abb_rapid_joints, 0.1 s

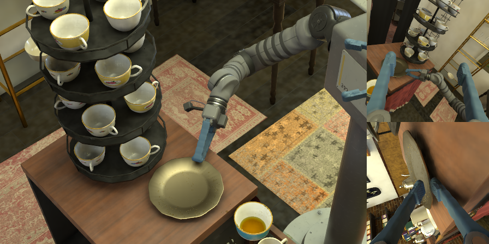R joints 34 35 -31 121 -152 68 -100, 601 -76 23, 67 62 -40, -29 -28 -92, 13. L joints 103 49 -11 133 -123 118 31, 310 170 463, 75 -63 -19, -55 -77 32, 124. Camera 1054 970 1480, -24 -62 -75, -90 43 -6
T_ROB_R: MoveAbsJ [33.8,35.1,-30.6,121.1,-152.0,68.1,-100.2], vmax, fine, tool0;
T_ROB_R: g_MoveTo 13.0;
T_ROB_L: MoveAbsJ [102.7,49.2,-11.2,133.0,-122.5,118.5,30.9], vmax, fine, tool0;
T_ROB_L: g_MoveTo 124.0;

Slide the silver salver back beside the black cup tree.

T_ROB_R: MoveAbsJ [34.4,38.3,-29.6,124.1,-150.5,71.2,-99.4], vmax, fine, tool0;
